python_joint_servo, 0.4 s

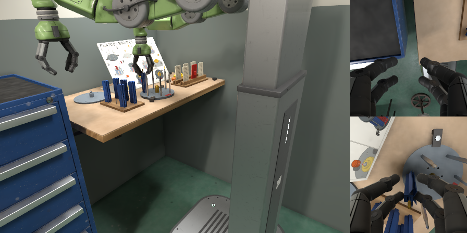R joints -8 13 54 24 145 110 -59, 591 -127 916, 1 1 -100, -86 -52 -1, 27, tips 18 -22 146, 18 22 147, -18 15 149, -18 -16 149. L joints 22 -18 85 45 59 -147 118, 467 355 1036, 0 0 -100, -16 -99 0, 37, tips 18 27 147, 18 -26 146, -18 -26 146, -18 26 146. Torso joints 812. Base. Camera -315 698 1179, 59 -70 -40, -77 -63 -4
right.servo_j([-0.134, 0.225, 0.936, 0.424, 2.531, 1.916, -1.028])
right.gripper.move(0.027)
right.move_thumb(0.018, -0.022, 0.146)
right.move_index(0.018, 0.022, 0.147)
right.move_middle(-0.018, 0.015, 0.149)
right.move_ring(-0.018, -0.016, 0.149)
left.servo_j([0.386, -0.306, 1.477, 0.791, 1.029, -2.559, 2.058])
left.gripper.move(0.037)
left.move_thumb(0.018, 0.027, 0.147)
left.move_index(0.018, -0.026, 0.146)
left.move_middle(-0.018, -0.026, 0.146)
left.move_ring(-0.018, 0.026, 0.146)
torso.move(0.812)
base.move(0.000, 0.000, 0.000)

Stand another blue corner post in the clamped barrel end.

right.servo_j([-0.134, 0.224, 0.936, 0.425, 2.531, 1.915, -1.027])
right.gripper.move(0.043)
right.move_thumb(0.018, -0.029, 0.146)
right.move_index(0.018, 0.029, 0.147)
right.move_middle(-0.018, 0.029, 0.147)
right.move_ring(-0.018, -0.028, 0.147)
left.move_index(0.018, -0.027, 0.146)
left.move_middle(-0.018, -0.027, 0.146)
left.move_ring(-0.018, 0.027, 0.146)
